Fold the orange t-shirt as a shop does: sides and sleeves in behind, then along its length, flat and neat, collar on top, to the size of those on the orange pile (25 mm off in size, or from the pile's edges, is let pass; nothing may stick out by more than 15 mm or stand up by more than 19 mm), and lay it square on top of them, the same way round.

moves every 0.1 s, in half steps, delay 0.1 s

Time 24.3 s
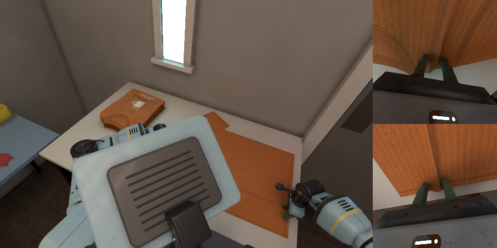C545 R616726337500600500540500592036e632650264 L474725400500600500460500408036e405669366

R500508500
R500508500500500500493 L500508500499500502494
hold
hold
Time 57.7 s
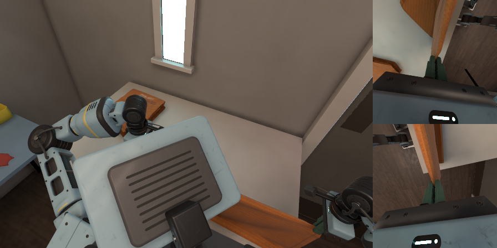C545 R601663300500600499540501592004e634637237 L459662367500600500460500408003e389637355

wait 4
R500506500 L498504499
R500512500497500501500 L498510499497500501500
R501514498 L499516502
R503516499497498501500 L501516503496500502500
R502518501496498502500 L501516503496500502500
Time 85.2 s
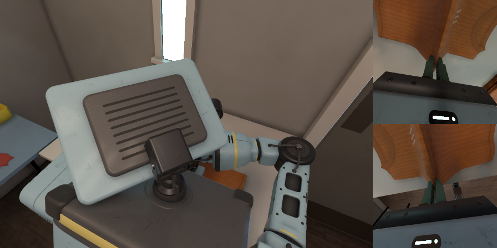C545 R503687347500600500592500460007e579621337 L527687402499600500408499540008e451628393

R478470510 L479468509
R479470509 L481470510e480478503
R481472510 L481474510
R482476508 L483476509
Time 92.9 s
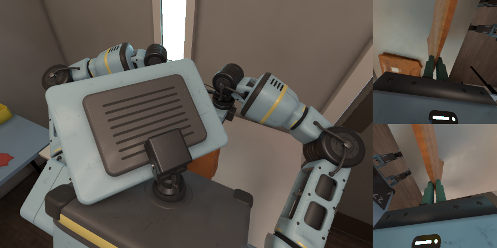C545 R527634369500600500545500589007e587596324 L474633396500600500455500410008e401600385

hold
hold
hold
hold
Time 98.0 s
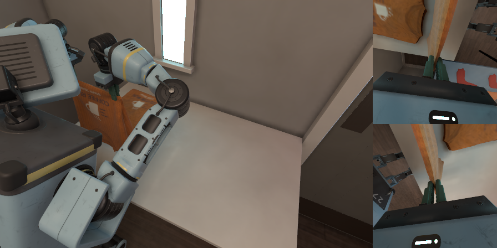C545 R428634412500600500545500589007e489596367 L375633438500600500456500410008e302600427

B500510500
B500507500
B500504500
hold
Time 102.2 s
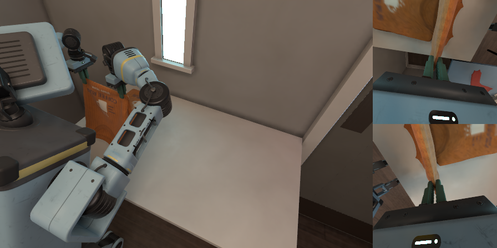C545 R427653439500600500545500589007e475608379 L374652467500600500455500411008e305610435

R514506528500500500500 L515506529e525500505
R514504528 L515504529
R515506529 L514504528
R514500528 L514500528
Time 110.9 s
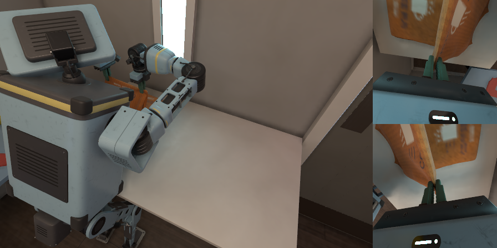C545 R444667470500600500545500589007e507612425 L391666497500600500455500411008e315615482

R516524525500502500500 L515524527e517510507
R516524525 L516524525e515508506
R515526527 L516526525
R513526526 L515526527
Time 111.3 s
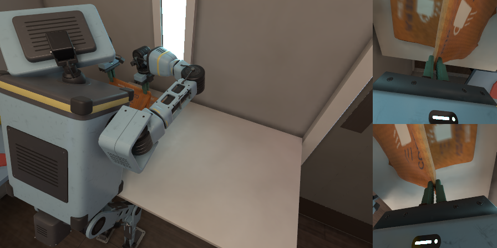C545 R447672475500600500546500589007e507616426 L394671503500600500455500411008e319616484

R514526524 L515528527
R514526524 L514526524
R514528524 L514526524
R514528524 L514526524501500498500
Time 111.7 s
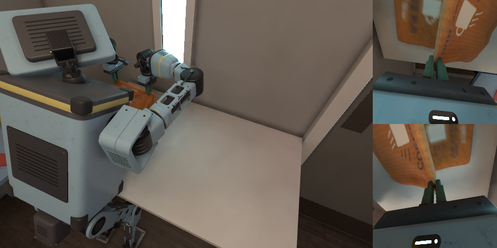C545 R450678481500600499546500589007e506619427 L397677508500600500455500411008e323619485

R514528524 L514528524
R514526524 L514528524
R514528524 L514528524
R514528524 L513528526500500500500
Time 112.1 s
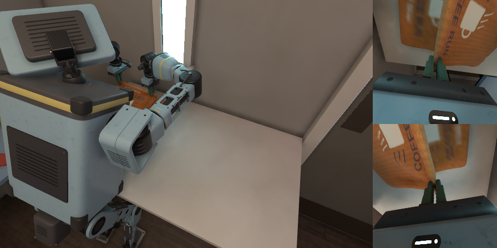C545 R453684486500600499546500589007e504623429 L400683513500600500454500411008e328623486

R513526526 L514528524
R513526526 L512528523
R512528523 L512526523e521508503
R511524520 L510524522e521506503
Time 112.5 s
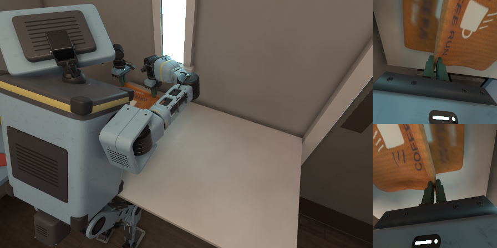C545 R456690491500600499546500589007e502627430 L403690519500600499454499411008e332626487

R511522520 L511522520
R510520519 L510522519
R509520517 L509518517
R508516514 L508516514
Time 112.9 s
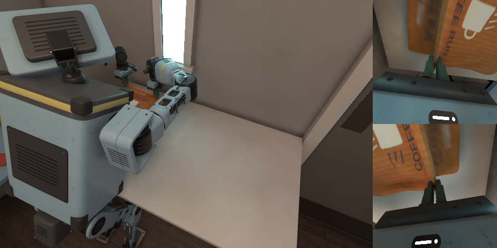C545 R458695496500600500546500589007e500630432 L405694523500600499454499411008e337629488

R507514511 L506514513
R506512510 L506510510
R504510509 L504508509
L502506505
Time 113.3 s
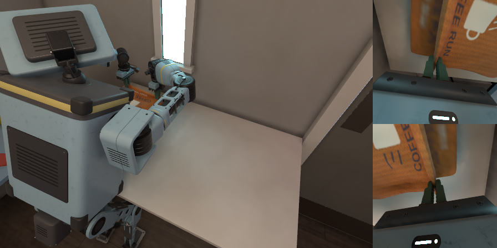C545 R459698498500600500546500589007e499632433 L406697525500600500454500411008e340631488

hold
hold
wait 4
R502504504 L501502503
R503508506 L503506506
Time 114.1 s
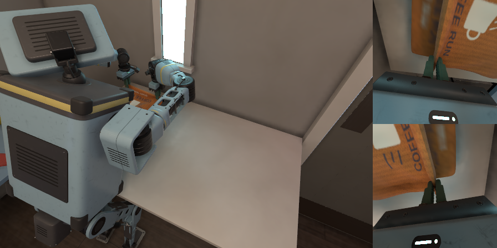C545 R459699499500600500546500589007e498633433 L407698526500600500454500411008e340631488

R504512509499500502500 L506512510499500502500
R505514512 L506514513497500501500
R505516515496500502500 L507516516497500501500
R507518516 L506518517497500501500
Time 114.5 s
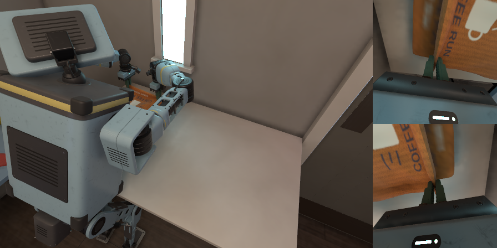C545 R460701500499600499546501589007e497634434 L407700528499600498454498411008e343633488

R506518517497500501500 L509520517496502502500
R508520518497502501500 L508518518
R509520517496502502500 L508518518499500502500
R509518517496500502500 L508520518498500503500
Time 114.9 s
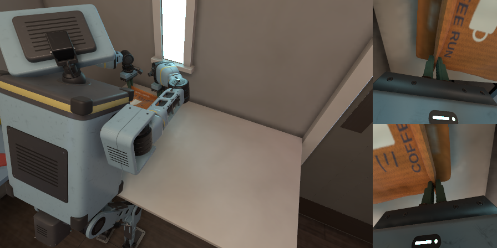C545 R462705504498600496547504588007e491637436 L409704532498600496453495412008e350636488

R506518517 L508520518496500502500
R507520516497500501500 L509518517497500501500
R507518516496500502500 L507518516497500501500
R505516515 L507518516499500502500
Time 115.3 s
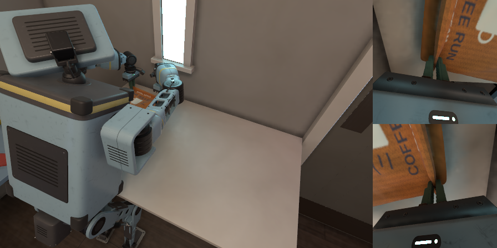C545 R463709507496600493547507588007e485641438 L411708535497600493453492412009e358639486

R506516513497500501500 L505518515499500502495
R506514510 L504518514
R504512509 L503518511502500501500
hold
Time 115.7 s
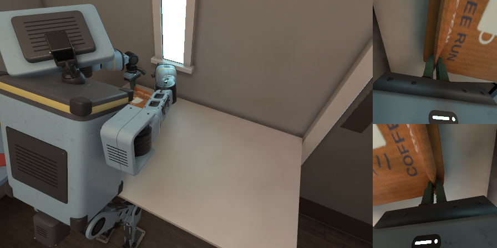C545 R464710509495599491546511588007e477643439 L411709537495599490453489412008e366641484

hold
hold
hold
hold
R500502504 L499506506
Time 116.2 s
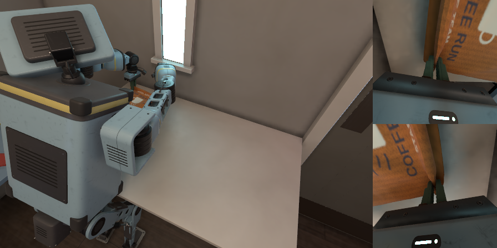C545 R464710509495599491546511588007e476643440 L411709537495599490453489412008e367641484

R498494503 L495496504
R498492503 L494496506
R495492504500500500511 L495496504500500500510
R498496503 L497496505
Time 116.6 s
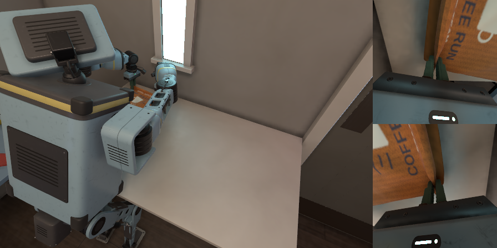C545 R463709510495599491546510588007e479642439 L411708537495599491453490412010e363640485

R500498504500500500517 L500496504500500500509
R502498505 L502496505
R502496505502500501506 L504496505500500500506
R504494505 L504494505
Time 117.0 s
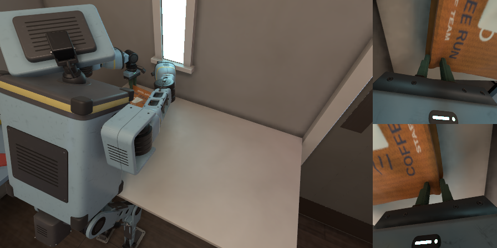C545 R463708511495599491546511588031e476641440 L411707538495599490453489412032e365640485

R504490505500500500505 L504492505
R502478505502500497500 L502488505503500499500
R499466502505500496505 L501486503504500498504
R502454501507500495500 L500482500504498498500
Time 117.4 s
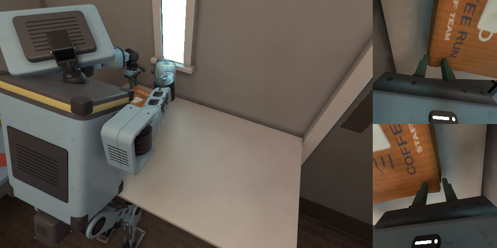C545 R464704512496600492547509588042e475640440 L411704539495600491453490412036e367639484

R501452498509500496505 L500480500504500498504
R501456498507496495500 L500476500505500498500e477476508
R499464497505488496504 L499474502505500498504
R498466496504480498500 L500470500506500497500
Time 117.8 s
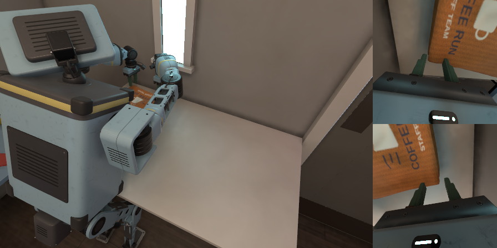C545 R464695512500600498544502590051e484633438 L412699539497600495453494412044e362636486

R498466492501476498504 L498468499505498496505
R497464489499472497500 L499466497503500495500
R496464486500468496505 L499466497503500495505
R495460484502466497500 L497464494500500496500
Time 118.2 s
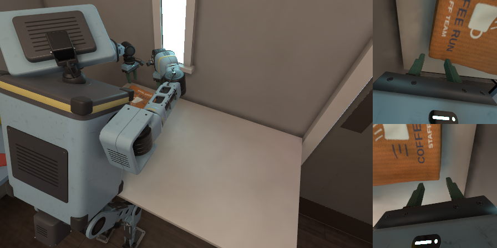C545 R463687510502600499526500596060e487629437 L411692539500600499453499412054e356631487

R493462480502464497505e522468490 L496464491498500496506
R494462478502464497500 L494462490497500494500
R491464474500464496505 L492462486497500494505
R491466472500464496500 L488464484498500496500
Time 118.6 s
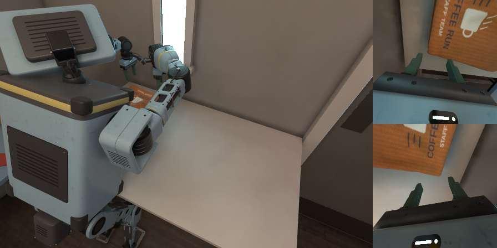C545 R462679505505600502499498600070e492622435 L410684537504600498453500412065e351627488

R487466470500462496505 L489462482498500496506
R489468466500464496500 L488464481498500495500e466474499
R488470464502464497505 L485466478498500495505e463478500
R488474461501464498500 L483464477497500494500e460486498
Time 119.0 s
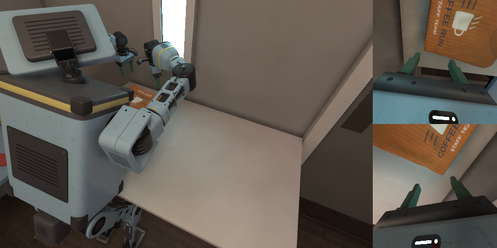C545 R460671498508600505472498596080e498617432 L408676533508600497453501412076e343623488

R487476458499464497505 L483466474496500495506e463488497
R484474456500464496500 L481464473498500496500e462482494
R482480451500464496505 L478470469498500496506
R483480449500464496500 L478468469498500495500
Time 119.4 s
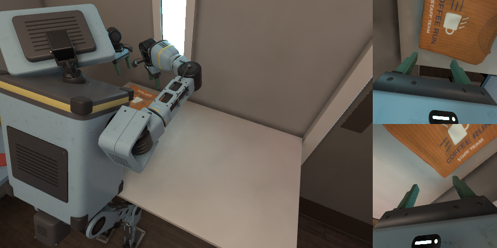C545 R456666489509599508446498584090e503613428 L404669527512599495453501411088e335620487

R482486446500462496505 L477472468497500494505
R481484443500462496500 L476470466
R480486443499464497505 L474472465498500496505
R480488443499466497500 L474474465496500495500
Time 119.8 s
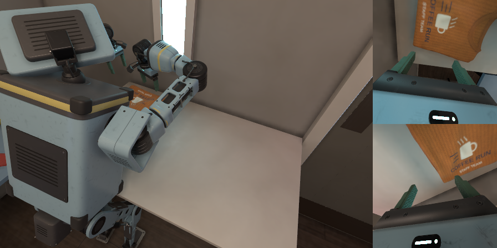C545 R452662477509599511424500566100e508610424 L399662520515599494454502411098e325618485

R481492443500468496503 L474476465496500495504
R482494446502470497500 L476478466498500496500
R483496449501474498504 L477482468498500496504e464488486
R484496452499476497500 L477484471498500496500e466488487
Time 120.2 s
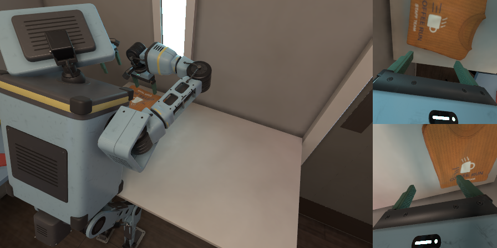C545 R449660465508599514411501546107e512609420 L393657512519598492454502411106e316617483

R486498455499478497500e505488491 L479486472499500497500e469498489
R488498461499480497500 L482488476499500497500e474502490
R488498465499482497503 L485488478499500497504
R489502471498486499500 L488494481498500499500
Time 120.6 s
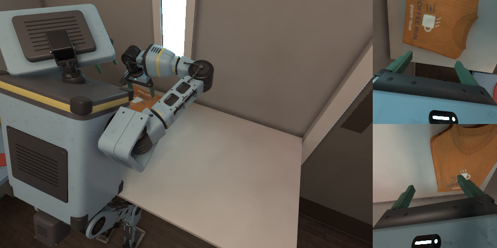C545 R445659455508598516405503531110e513607418 L389654507521597492454503411110e309615480

R491500476500490500500 L490494485498500499500
R495500485500494500500 L493496492
hold
hold
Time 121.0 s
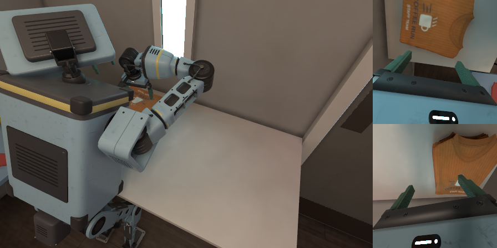C545 R444660451507598516403503524110e513606418 L387653504522597491454503411110e306616478

hold
B497501500
B487503500
B473507499
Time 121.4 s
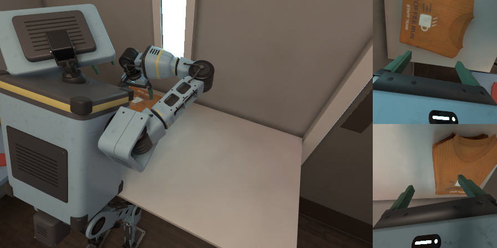C545 R444660451507598516403503524110e513606417 L387653504522597491454502411110e306616478

B459511499
B449513499
B444515499
B443515499
